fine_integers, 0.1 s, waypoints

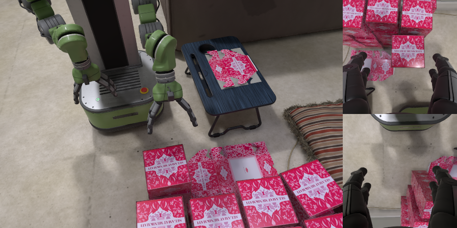R 383 -63 530, 0 0 -100, 0 100 0, 126, tips 18 -74 147, 18 74 147, -18 74 147, -18 -74 147. L 619 190 561, 50 -3 -87, -5 -100 0, 126, tips 18 74 147, 18 -74 146, -18 -74 146, -18 74 146. Camera 1074 118 1214, -60 10 -79, 22 98 -4
38324,-6283,53025,-24,31415,-26,12610,1842,-7382,14668,1842,7363,14674,-1842,7363,14674,-1842,-7363,14674,61881,19002,56144,30189,-704,8112,12610,1845,7425,14679,1842,-7410,14645,-1842,-7382,14602,-1842,7414,14619

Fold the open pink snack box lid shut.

done
